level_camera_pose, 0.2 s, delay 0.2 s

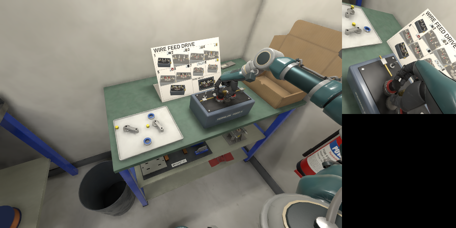R 247 439 526, -1 100 -1, -78 0 62, 29, tips 15 26 125, 25 72 126, 6 68 125, -10 41 64, -21 39 59. Camera 1442, 0 74 67, 100 0 0
R562610382499600499422500562029t500500500i500500500m500500500r500500500l500500500

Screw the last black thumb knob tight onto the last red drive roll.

R558610386500600499422500563026i499494499m501499500
